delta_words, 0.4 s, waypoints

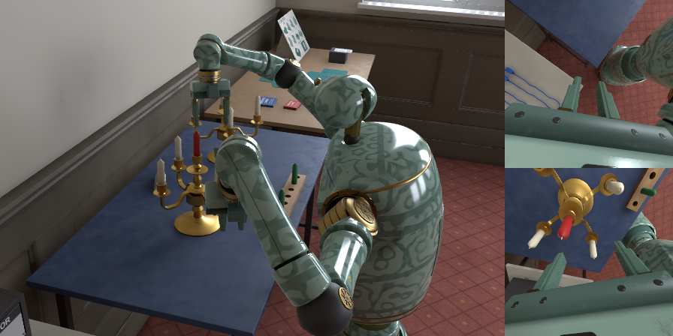R -102 614 1531, 5 99 -16, 95 0 30, 80. L -21 602 946, -6 90 43, 99 -1 14, 26. Base. Camera 985, 2 45 89, 100 -3 0

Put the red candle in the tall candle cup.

R right 81 up 20 near 10 tipaway 0 L right 1 tipaway 0 B500500500
